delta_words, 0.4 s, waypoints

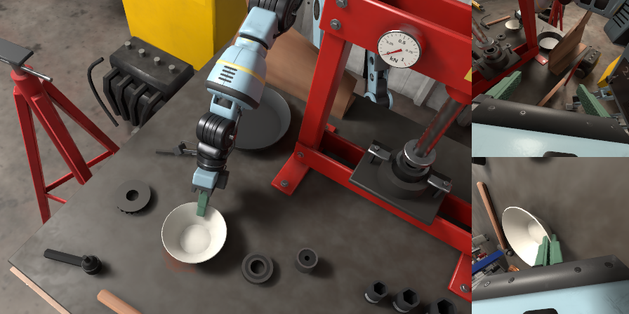R -69 909 425, -18 83 -53, 19 56 80, 3. L 589 622 758, -82 56 -6, 0 11 99, 110. Camera 947, 1 84 54, 100 -1 0

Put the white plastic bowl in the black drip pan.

R right 1 up 29 away 5 ccw 1 close 3 L right 0
